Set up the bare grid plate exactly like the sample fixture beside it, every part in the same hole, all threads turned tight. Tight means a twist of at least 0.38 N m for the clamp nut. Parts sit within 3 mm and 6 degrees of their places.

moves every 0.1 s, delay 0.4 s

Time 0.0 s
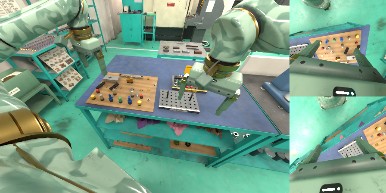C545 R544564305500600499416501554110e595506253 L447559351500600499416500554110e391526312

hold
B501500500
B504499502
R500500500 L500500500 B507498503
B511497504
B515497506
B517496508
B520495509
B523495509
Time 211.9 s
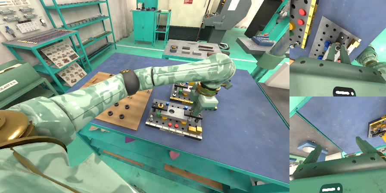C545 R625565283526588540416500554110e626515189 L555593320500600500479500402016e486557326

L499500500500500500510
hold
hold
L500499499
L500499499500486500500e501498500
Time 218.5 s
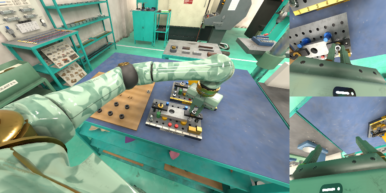C545 R625565283526588540416500554110e626515189 L555594320501600500565499424016e484551328

L499499499500510500500
hold
hold
L499499500500501500513
hold
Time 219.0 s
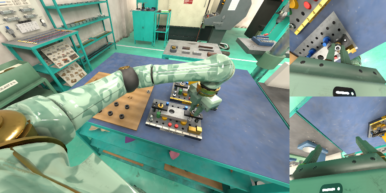C545 R625565283526588540416500554110e626515189 L555594320501600500535500406018e485553327

hold
hold
L500498499
L499489499
L497481501500498500500
L488479512500487500500
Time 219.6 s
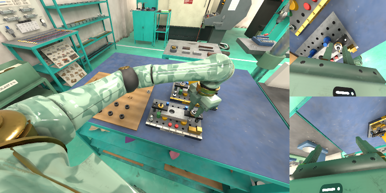C545 R625565283526588540416500554110e626515189 L555593320501600500534500406031e485553327

L477483524500476500500
L467491533500469500500
L462498539499465500500
L460501542499464501500
L460501541500464501500
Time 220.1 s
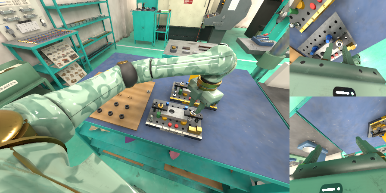C545 R625565283526588540416500554110e625515189 L552586324501600500546500411031e479546331

L460501540500464501500
L460500540500465500500e467498504
L460500541500465500500
L461503540500465501500
L464510537500464501500
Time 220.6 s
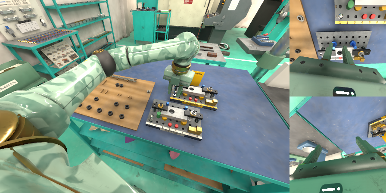C545 R625565283526588540416500554110e626515189 L531585345500600500592500460031e458541337

L470520531500465500500
L481530520500469500500
L492535508501475500500
L498529502501483500500
L499520500500490500500
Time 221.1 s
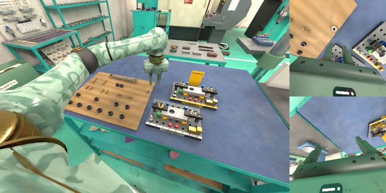C545 R625565283526588540416500554110e626516189 L509591368500600499594500534031e444542338

L500510499
L500503499
L500500499501500500500
hold
hold
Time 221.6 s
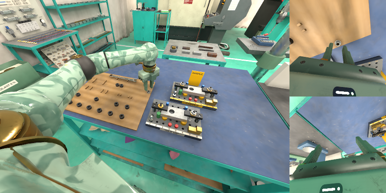C545 R625565283526588540416500554110e626515189 L506604371500600499580500560031e443548337

L500499500
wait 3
L500505500
L500510500
L500511500
L500508500
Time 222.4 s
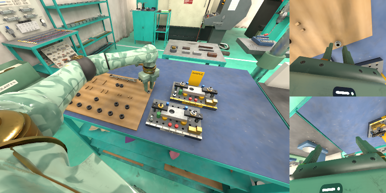C545 R625565283526588540416500554110e626515189 L506604371500600500580500560031e443548337

L500504500
hold
hold
L500500499500500500469
hold
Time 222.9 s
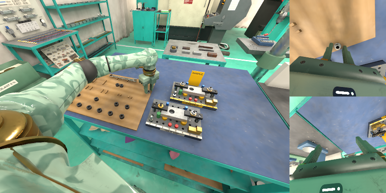C545 R625565283526588540416500554110e626515189 L507609371500600500580500560031e443550337

hold
hold
hold
hold
L500489500500495500500
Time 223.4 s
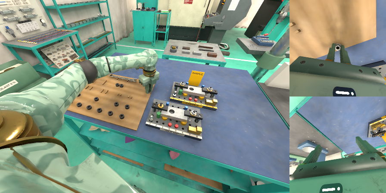C545 R625565283526588540416500554110e626515189 L507609371500600500580500560016e443550337

L500478499500488500500
L501469496500478500500
L502465491499470500500
L504465486499466500500
L505468481500465501500
L508474474500465501500
L510480469499464500500
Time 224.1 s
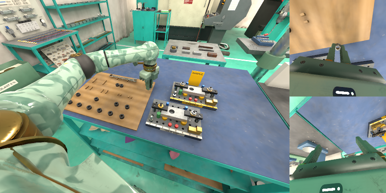C545 R625565283526588540416500554110e626515189 L507597369501600500558499582016e442543338

L511488465499464500500
L511494464499465500500
L512498463500465500500
L512500462500465500500
L512502463499465500500
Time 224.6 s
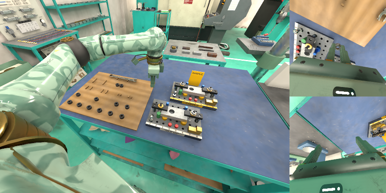C545 R625565283526588540416500554110e626515189 L512585355500600501493499600016e442531338

L511504466499468500500
L508507475499477500500
L505508484500486499500
L502505492500494499500
hold
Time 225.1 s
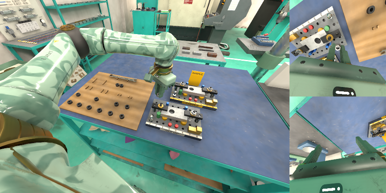C545 R625565283526588540416500554110e626515189 L518585335499600501434499575016e447524337

hold
hold
hold
hold
hold
L500501499
